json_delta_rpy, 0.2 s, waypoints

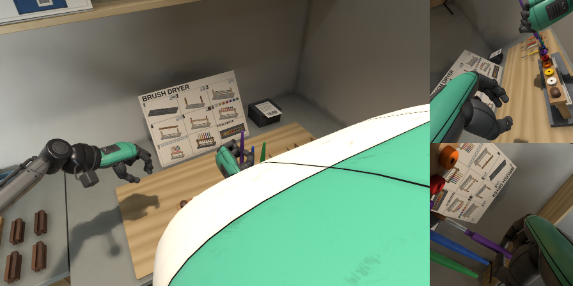R 482 -178 283, 50 -87 -4, 87 50 4, 2, tips 17 34 106, 18 57 107, 6 45 63, -10 43 56, -22 42 51. L 554 98 250, 2 -27 -96, -35 90 -26, 22, tips 15 -28 124, 24 -65 125, 7 -65 125, -10 -40 66, -21 -39 60. Base. Camera 41 96 763, 69 -30 -66, -43 -90 -5

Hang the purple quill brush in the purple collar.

{"right": {"position": {"x": 0.2, "y": 0.0, "z": -15.3}, "grip": 0.00, "thumb": {"thumb_x": 0.3, "thumb_y": 3.5, "thumb_z": -2.5}, "index": {"index_x": 0.3, "index_y": -4.1, "index_z": -1.5}, "middle": {"middle_x": 0.0, "middle_y": 0.1, "middle_z": 0.0}, "ring": {"ring_x": -0.2, "ring_y": -0.5, "ring_z": -0.3}, "little": {"little_x": 0.4, "little_y": 0.0, "little_z": -0.1}}, "left": {"position": {"x": -0.2, "y": -0.4, "z": 0.5}, "grip": 0.24, "thumb": {"thumb_x": 0.1, "thumb_y": 0.2, "thumb_z": 0.5}, "index": {"index_x": 0.0, "index_y": -0.1, "index_z": 0.0}, "middle": {"middle_x": 0.0, "middle_y": -0.1, "middle_z": 0.0}, "ring": {"ring_x": -0.1, "ring_y": -1.0, "ring_z": -1.1}, "little": {"little_x": 0.5, "little_y": 0.8, "little_z": -0.6}}, "base": {"forward": -0.1, "left": 0.1, "turn_left": 0.0}}
